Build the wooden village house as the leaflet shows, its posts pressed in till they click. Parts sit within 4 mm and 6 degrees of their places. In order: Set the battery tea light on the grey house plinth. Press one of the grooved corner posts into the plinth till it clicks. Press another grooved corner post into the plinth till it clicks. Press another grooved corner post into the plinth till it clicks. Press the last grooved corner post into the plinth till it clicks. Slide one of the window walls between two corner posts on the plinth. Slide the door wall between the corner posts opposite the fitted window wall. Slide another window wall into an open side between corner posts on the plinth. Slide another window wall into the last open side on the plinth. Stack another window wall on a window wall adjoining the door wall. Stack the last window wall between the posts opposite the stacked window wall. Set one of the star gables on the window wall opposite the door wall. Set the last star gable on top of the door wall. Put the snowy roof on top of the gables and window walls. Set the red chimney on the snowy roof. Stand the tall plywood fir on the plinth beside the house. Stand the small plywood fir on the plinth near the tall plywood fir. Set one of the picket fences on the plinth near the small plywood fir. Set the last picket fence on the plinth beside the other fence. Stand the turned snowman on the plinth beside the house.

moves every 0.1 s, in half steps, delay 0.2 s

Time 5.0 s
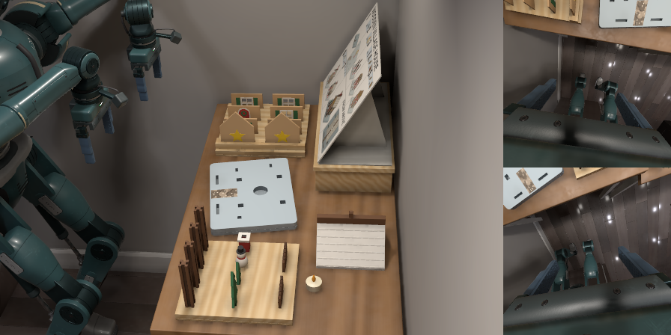C537 R395730584499600500481500402110e352685523 L415735659500600499482499402110e400684734

hold
B502498499
B508494498
B517489496
B526483494
B533477492
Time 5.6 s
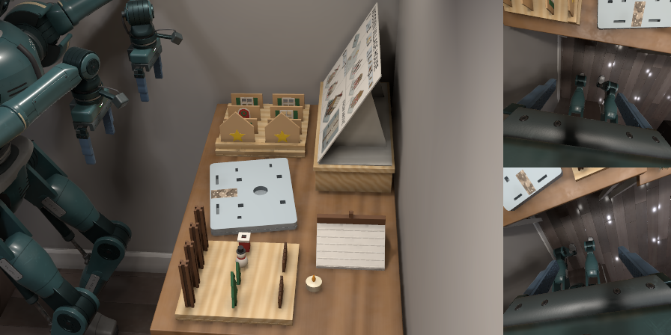C537 R396729582499600500481500402110e352685522 L416735657500600499481499402110e401684732

B539473491
B545469490
B548466489
B550464488
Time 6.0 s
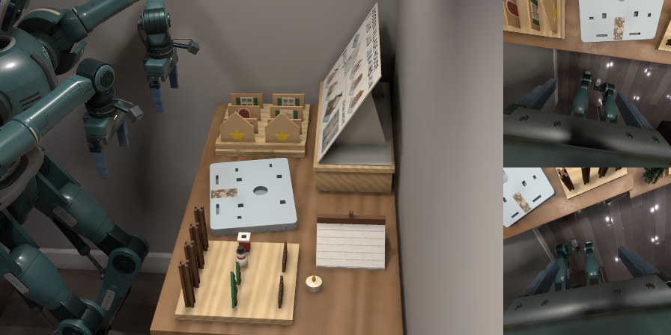C537 R407730567499600500478500402110e361685510 L429735642500600499479499402110e414684719

B552463487
B552464488
B551465488
B547467489
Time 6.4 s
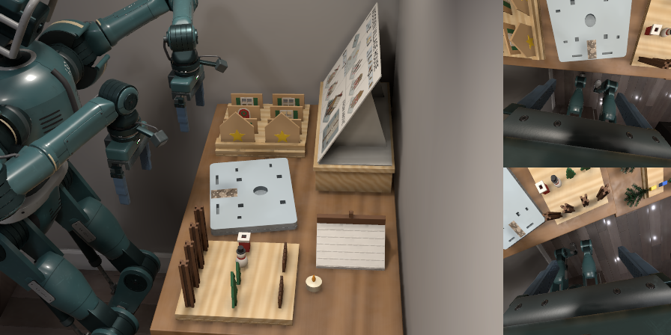C537 R423730543499600500475500403110e374685489 L448735617500600499475499403110e435684696

B544469489
B539472491
B533477492
B525483494
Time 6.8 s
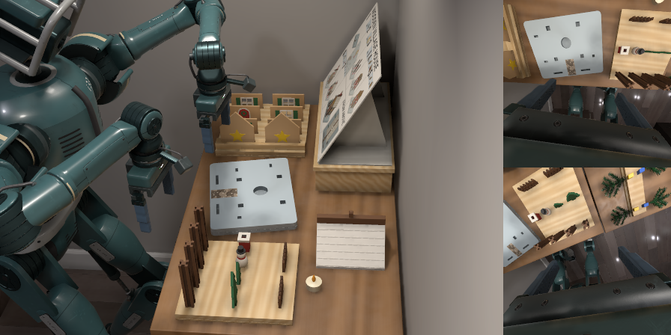C537 R437730522499600501472500404110e386685468 L464735595500600500472499404110e454684673

B517489496
B509494498
hold
hold
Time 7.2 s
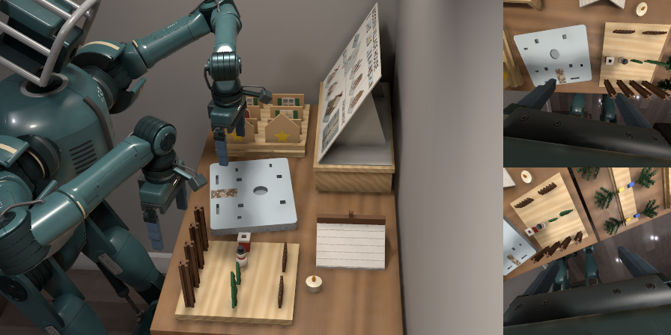C537 R443730511499600501470500405110e393685457 L472735584500600500470499404110e465684660

hold
hold
hold
hold
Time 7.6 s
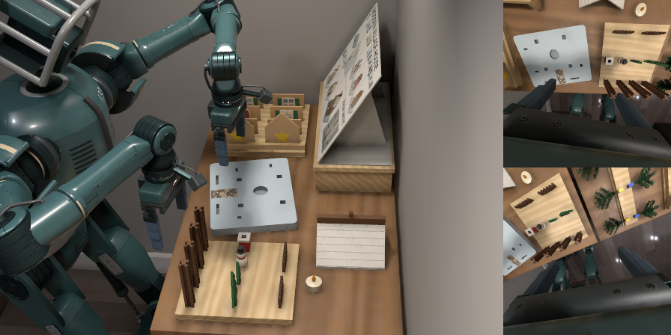C537 R443730512499600500470500405110e393685456 L472735584500600499470499404110e465684660

L501498498500500500460
L511492487499500497460
L525490473498500493460
L536510458498502489460
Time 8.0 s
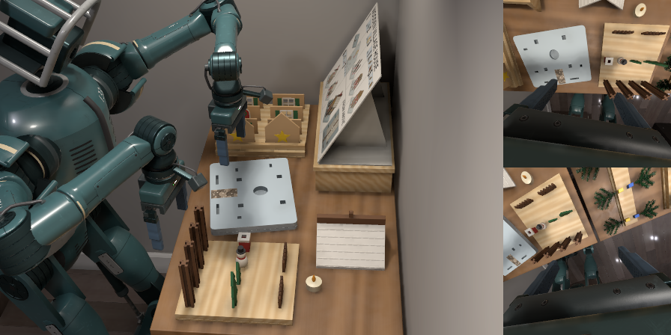C537 R443730511499600500470500405110e393685456 L472735584500600499470499404106e465684659

L547534447497502486460
L551548442495502485460
L553554441495502485460
L553556441495502485500
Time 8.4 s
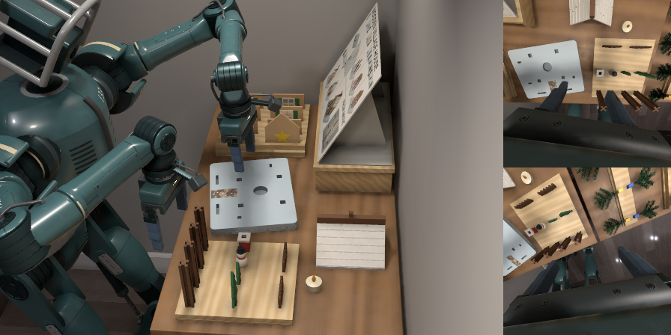C537 R443730511499600500470500405110e393685456 L480739574508600497470500405065e468685652

L552560438495500483500e513520445
L552562438495500483500
L553562441493502483500
L553562442493502485500
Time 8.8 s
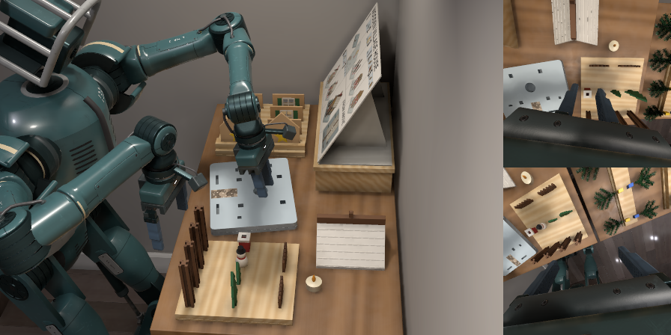C537 R443730511499600500470500405110e393685456 L492751561519598494469500405030e472690641

L550560444495502485500
L547560445495502485500
L544560448495502485500
L541558451496500488500
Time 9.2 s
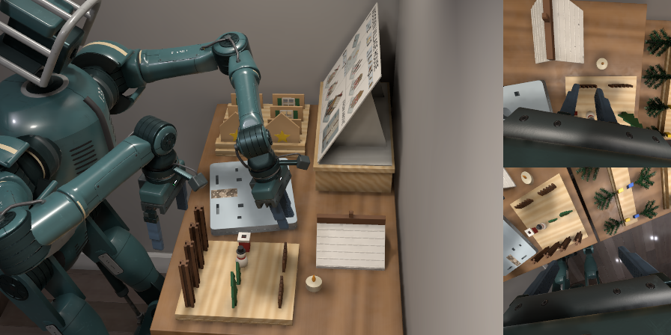C537 R443730511499600500470500405110e393685456 L501762550528595491468500405030e473697628

L540558455496500488500
L536556460495502490500
L529554468497502490500
L518546479
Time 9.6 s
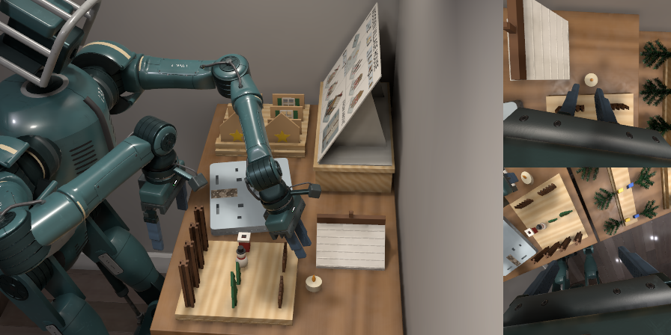C537 R443730511499600500470500405110e393685456 L511777538538592487467500405030e473705617

L509534488499500497500
L506518496
hold
hold
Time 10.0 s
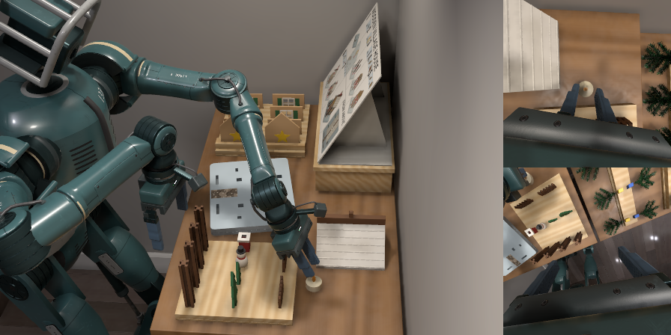C537 R443730511499600500470500405110e393685456 L515785534541590486467500406030e471712610

hold
hold
L497518501498500499500
L496534501
L497536501
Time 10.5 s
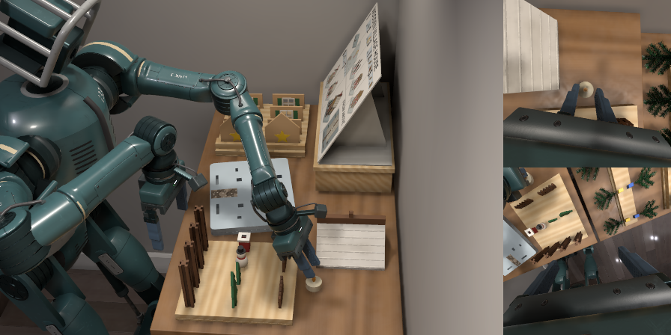C537 R443730511499600500470500405110e393685456 L515786534541590486467500406030e471713610

L500526500
L500514500
hold
hold
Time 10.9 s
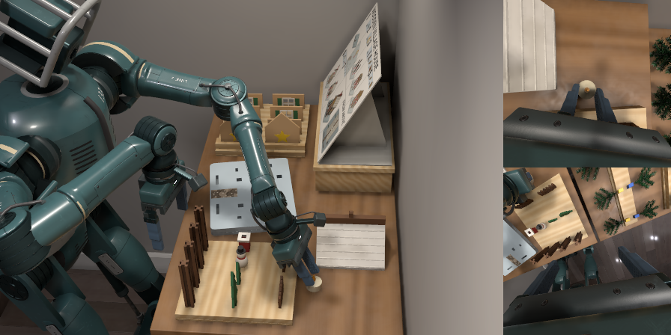C537 R443730511499600500470500405110e393685456 L515793534541590485467500406030e470717610

L498500499500500500477
hold
L500500500
hold
hold
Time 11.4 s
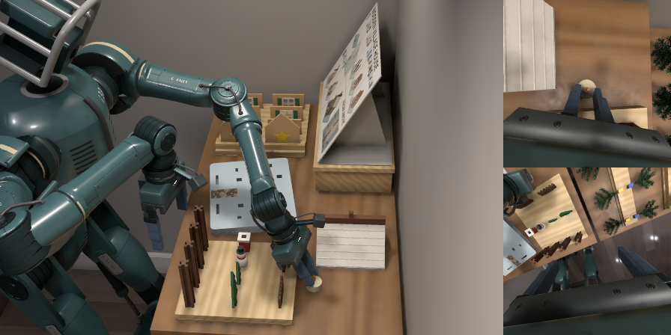C537 R443730511499600500470500405110e393685456 L514793534541590485467500406019e470717610

hold
L500496500
L499476502
L497450508
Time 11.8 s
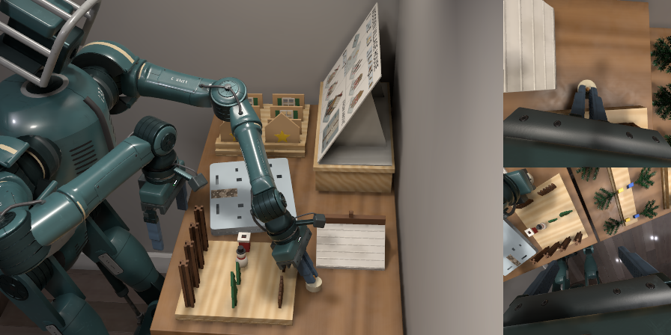C537 R443730511499600500470500405110e393685456 L515793534541590485467500406009e470717610

L491432526
L482430549
L475442570
L468458584
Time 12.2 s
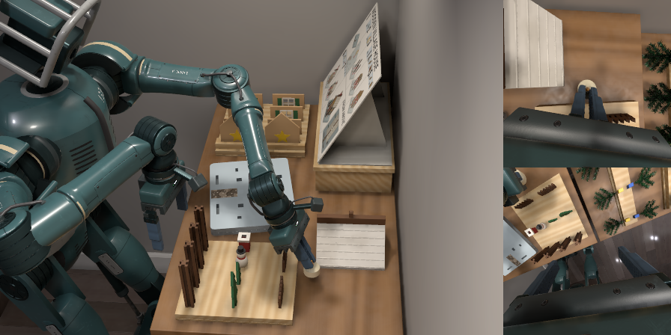C537 R443730511499600500470500405110e393685456 L513782538541590485467500406009e472711614

L465476592e502466594
L464488593e496472594
L464496595e490482592
L463502597e485488590
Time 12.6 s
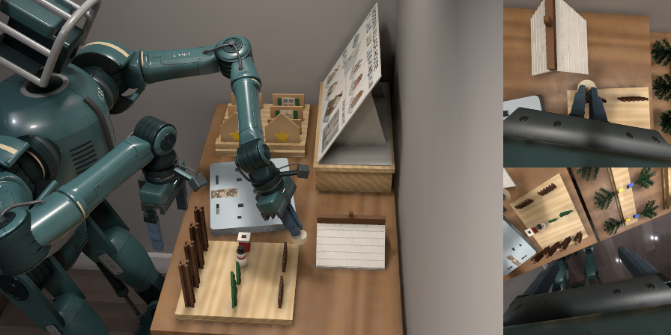C537 R443730511499600500470500405110e393685456 L507773556542590485467500406009e474702633

L464506595
L464510595
L464510593
L465512592
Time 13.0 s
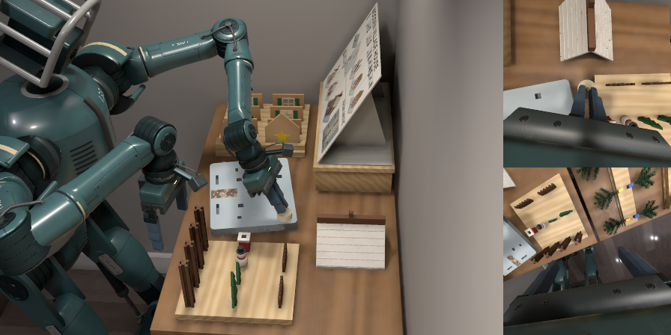C537 R443730511499600500470500405110e393685456 L499774576542590485467500406009e471699653

L467512586
L466514583
L468514578499500502500
L471516575
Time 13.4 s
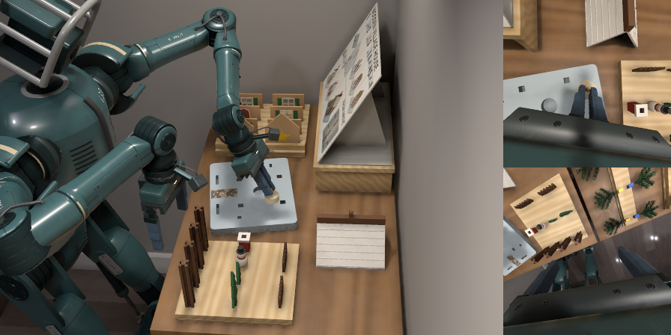C537 R443730511499600500470500405110e393685456 L492776596542590485467500406009e463700672

L472522571
L476526561
L485528541
L492526523
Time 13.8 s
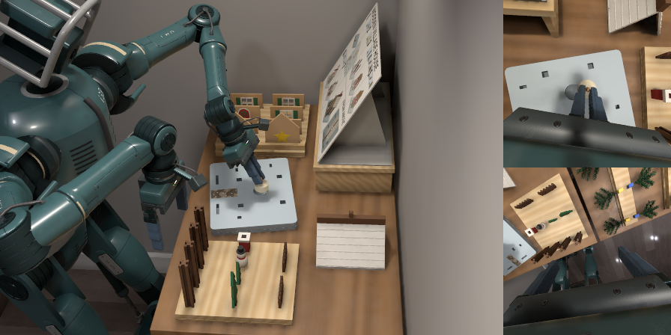C537 R443730511499600500470500405110e393685456 L486780610541590485467500406009e451704688

L497516508
L499506502
hold
hold
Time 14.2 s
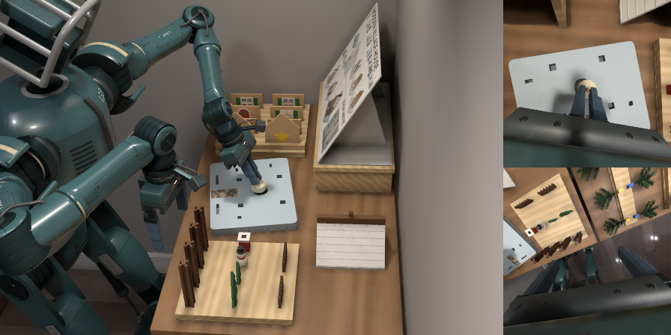C537 R443730511499600500470500405110e393685456 L484785616541590485467500406009e446707693

L505502504
L507506509
L505512508
L503514503501500498500
L500516500
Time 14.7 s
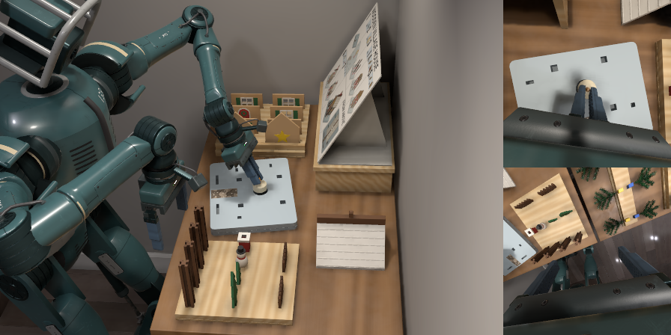C537 R443730511499600500470500405110e393685456 L485786618541590485467500406009e445707693

L498518499
L500520500
L500520500500500500497
L500512500500500500497
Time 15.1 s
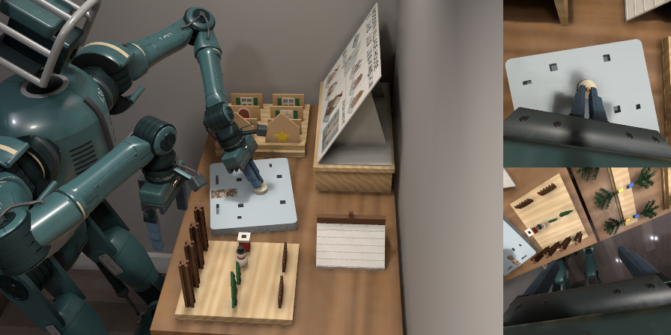C537 R443730511499600500470500405110e393685456 L485789618542590486467500406008e446708692

L499506502499500502497
L499506502499500502497
hold
hold
